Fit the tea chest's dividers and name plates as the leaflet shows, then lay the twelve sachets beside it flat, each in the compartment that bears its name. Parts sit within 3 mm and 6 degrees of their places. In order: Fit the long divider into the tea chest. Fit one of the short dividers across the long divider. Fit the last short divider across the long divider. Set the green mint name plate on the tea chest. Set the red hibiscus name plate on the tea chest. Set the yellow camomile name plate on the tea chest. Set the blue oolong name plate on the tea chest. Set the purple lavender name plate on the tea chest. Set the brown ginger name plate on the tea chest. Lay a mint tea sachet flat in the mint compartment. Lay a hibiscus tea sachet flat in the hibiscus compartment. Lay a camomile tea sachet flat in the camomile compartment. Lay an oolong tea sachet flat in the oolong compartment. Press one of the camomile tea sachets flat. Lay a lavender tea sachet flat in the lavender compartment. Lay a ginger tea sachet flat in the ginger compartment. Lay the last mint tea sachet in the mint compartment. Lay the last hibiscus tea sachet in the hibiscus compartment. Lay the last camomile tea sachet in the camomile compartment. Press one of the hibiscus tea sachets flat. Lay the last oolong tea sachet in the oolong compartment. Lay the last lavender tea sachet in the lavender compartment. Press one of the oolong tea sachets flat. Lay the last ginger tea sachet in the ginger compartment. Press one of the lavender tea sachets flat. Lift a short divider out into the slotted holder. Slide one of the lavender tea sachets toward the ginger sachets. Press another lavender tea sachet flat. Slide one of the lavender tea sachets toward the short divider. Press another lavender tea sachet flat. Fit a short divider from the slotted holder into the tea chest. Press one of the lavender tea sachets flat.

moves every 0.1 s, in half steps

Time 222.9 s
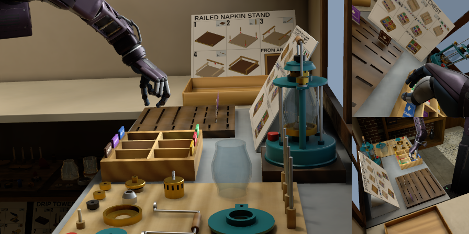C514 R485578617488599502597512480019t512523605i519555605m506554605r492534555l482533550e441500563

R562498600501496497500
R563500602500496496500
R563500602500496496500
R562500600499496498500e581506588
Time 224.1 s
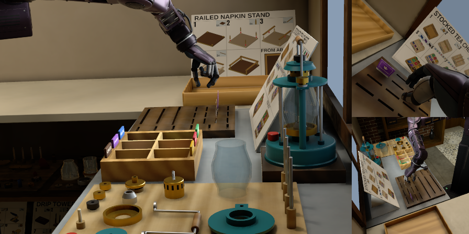C514 R519579670492600501599508488019t512523605i519555605m506554605r492534555l482533550e478506614

R555504589500496496500
R548510578501496497500
R537516562
R524518541501498497500
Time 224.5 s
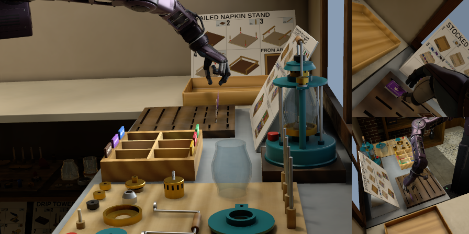C514 R529581687493600500599507490019t512523605i519555605m506554605r492534555l482533550e480509631

R511514521
hold
hold
hold
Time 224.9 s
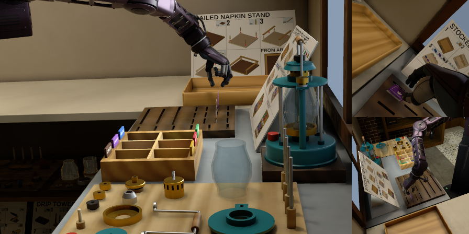C514 R531583688494600500599506490019t512523605i519555605m506554605r492534555l482533550e479511635

hold
hold
R497498499
R494496499
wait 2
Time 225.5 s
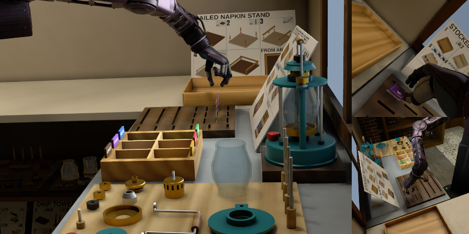C514 R530582688494600501599506490019t512523605i519555605m506554605r492534555l482533550e479511634

hold
R499512498
R499526498499500498500t500506500i500496501m499496501
R500536500
R498532501499502498500t500506500i500495500m500495500
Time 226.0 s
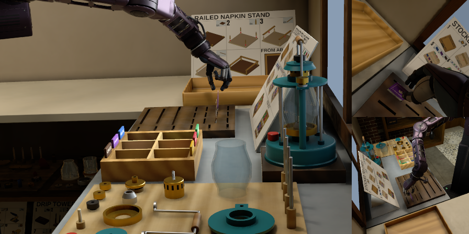C514 R531586688494600500599506490012t512527605i519552606m505552606r492534555l482533550e479513635

R498520501t500506500i500493500m500494500
Rt500506500i500493500m500494500
Rt500506500i500494500m500495500
Rt500503499i500497499m500498499
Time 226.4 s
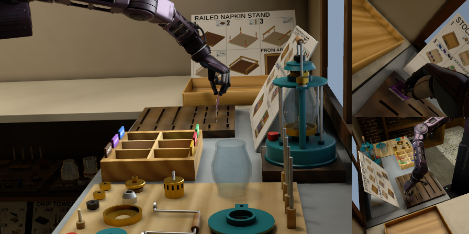C514 R531589688495600500599505489001t512532605i520546606m505546606r492534555l482533550e478515637

Rt501508497i499496498m500497498r500500499l501500499
R497496499t501509496m500496497r500500497l501500498
R497484499t501510497i499495499m500495498e503484493
R496468498i499495498l500500498e506474491
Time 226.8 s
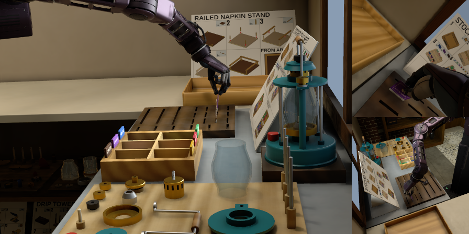C514 R531588688495600500599505489000t512533605i520546606m506545605r492534553l483533548e478514636

R491454489r500500498l500500498
R482448476r500500498
R466454448
R452464422501500502500r500501498l500501498
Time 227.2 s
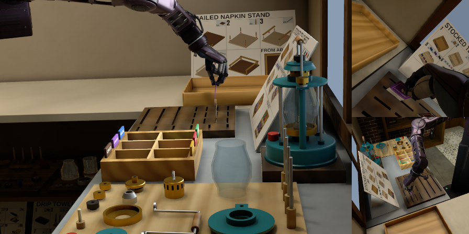C514 R528580683495600500599505489000t512533605i520545605m506545606r492533551l482533546e480508629

R443476404
R439486399
R438492397499500503500e472480390
R438494397i500496499r499501499l500501499
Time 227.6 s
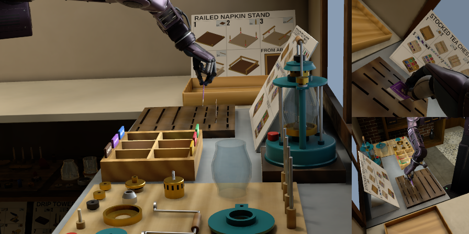C514 R519577667495600501599505490000t512533605i520545605m506545606r492534549l482534544e476505607

R439494399499502503500
R438496397499502503500
R438496397
R438496397499500503500
